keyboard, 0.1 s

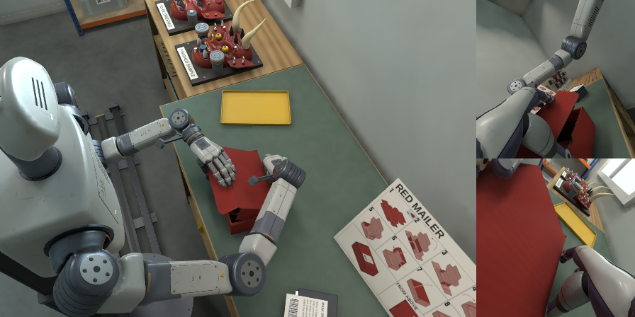R 109 1126 632, 0 100 0, -22 0 97, 96, tips 15 -13 122, 23 105 124, 6 106 125, -10 40 66, -21 39 60. L -65 1049 584, 37 74 -55, -50 66 55, 96, tips 15 13 122, 21 -104 125, 6 -109 124, -12 -108 121, -28 -105 102. Camera 1181, 0 84 54, 100 0 0

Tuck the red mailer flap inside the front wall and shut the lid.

L> thumb 0 -2 0
